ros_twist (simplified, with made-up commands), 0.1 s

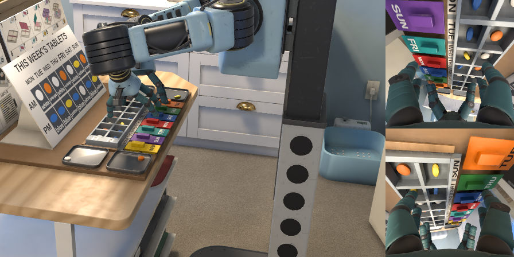R 364 -72 833, -17 43 -89, -98 -12 14, 112, tips 19 -66 130, 19 66 131, -19 66 131, -19 -66 131. L 359 31 851, -12 -44 -89, 99 2 -14, 112, tips 18 67 131, 19 -65 131, -19 -66 131, -19 66 131. Base. Camera -85 1421 1492, 17 -88 -43, -98 -21 3

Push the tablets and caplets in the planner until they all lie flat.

right_twist: {linear: {x: -0.003, y: -0.004, z: 0.040}, angular: {x: 0.00, y: 0.00, z: 0.00}}
right_gripper: {position: 0.112}
right_thumb: {thumb_x: 0.000, thumb_y: 0.000, thumb_z: 0.000}
right_index: {index_x: 0.000, index_y: 0.000, index_z: 0.000}
right_middle: {middle_x: 0.000, middle_y: 0.000, middle_z: 0.000}
right_ring: {ring_x: 0.000, ring_y: 0.000, ring_z: 0.000}
left_twist: {linear: {x: -0.088, y: -0.014, z: -0.007}, angular: {x: 0.00, y: 0.00, z: 0.00}}
left_gripper: {position: 0.112}
left_thumb: {thumb_x: 0.000, thumb_y: 0.000, thumb_z: 0.000}
left_index: {index_x: 0.000, index_y: 0.000, index_z: 0.000}
left_middle: {middle_x: 0.000, middle_y: 0.000, middle_z: 0.000}
left_ring: {ring_x: 0.000, ring_y: 0.000, ring_z: 0.000}
cmd_vel: {linear: {x: 0.000, y: 0.000}, angular: {z: 0.00}}
